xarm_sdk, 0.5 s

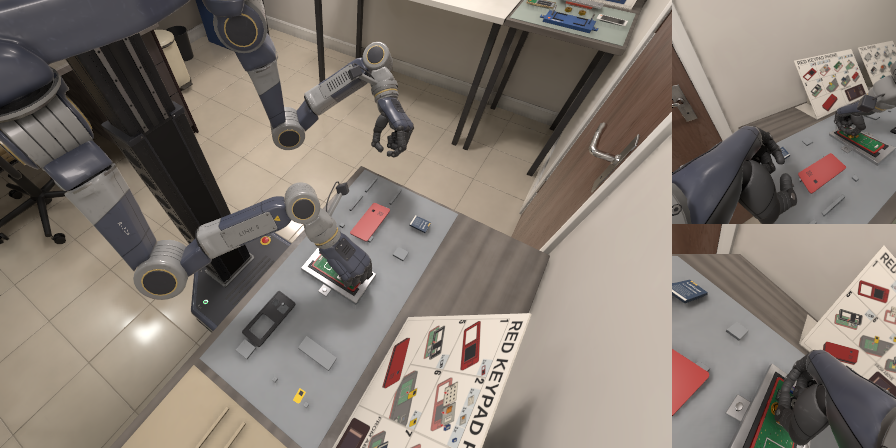R 501 26 19, 1 0 -100, 100 2 1, 0, tips 17 41 105, 20 51 106, 6 43 71, -10 40 63, -21 39 57. L 410 296 137, 8 -52 -85, -96 19 -21, 6, tips 18 -32 106, 18 -62 108, 6 -43 74, -10 -40 66, -21 -39 59. Base. Camera 685 -276 736, -34 45 -82, 81 58 -2
right.set_servo_cartesian([501.4, 26.4, 19.2, 179.3, -0.1, 90.9])
right.set_gripper_position(0)
right.move_thumb(17.4, 40.6, 104.5)
right.move_index(19.5, 50.8, 105.7)
right.move_middle(6.0, 43.2, 71.5)
right.move_ring(-9.6, 40.1, 63.5)
right.move_little(-20.9, 39.0, 56.8)
left.set_servo_cartesian([410.2, 296.2, 137.1, -166.3, -29.2, -108.1])
left.set_gripper_position(52)
left.move_thumb(17.7, -31.9, 106.0)
left.move_index(18.2, -62.2, 107.5)
left.move_middle(6.5, -43.4, 74.4)
left.move_ring(-9.6, -40.5, 66.0)
left.move_little(-21.1, -38.6, 59.1)
base.move(0.0, 0.0, 0.0)

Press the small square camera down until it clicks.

right.set_servo_cartesian([499.5, 25.6, 38.3, 179.9, 0.3, 91.0])
right.move_thumb(21.3, 63.8, 89.1)
right.move_index(24.4, 29.9, 90.3)
right.move_middle(6.1, 43.3, 65.7)
right.move_ring(-9.5, 40.1, 58.8)
right.move_little(-20.6, 39.4, 53.7)
left.set_servo_cartesian([410.7, 296.5, 137.3, -166.3, -29.2, -108.1])
left.set_gripper_position(54)
left.move_index(17.9, -61.5, 107.4)
left.move_middle(6.5, -43.5, 74.6)
left.move_little(-20.9, -38.6, 59.2)
base.move(-0.1, 0.0, 0.0)
